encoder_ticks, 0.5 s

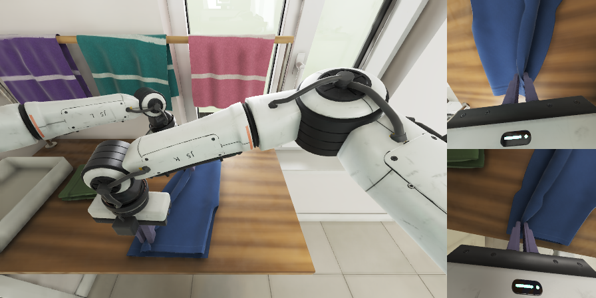R joints 100 -17 -104 83 -79 68 -82, 319 188 26, 0 11 -99, 0 -99 -11, 8. L joints 91 32 -99 82 -82 70 -132, 547 120 26, 6 -22 -97, 1 98 -22, 14. Torso joints 270. Base. Head 0 42. Camera 154 0 466, 74 0 -67, 0 -100 0
3185,1853,863,2995,1147,2821,1113,8,3088,2415,922,2980,1119,2845,543,14,270,0,0,2048,2048,2526

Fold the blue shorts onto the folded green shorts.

3176,1871,865,3017,1124,2780,1124,36,3103,2400,905,2975,1099,2873,557,36,270,0,0,2048,2047,2526
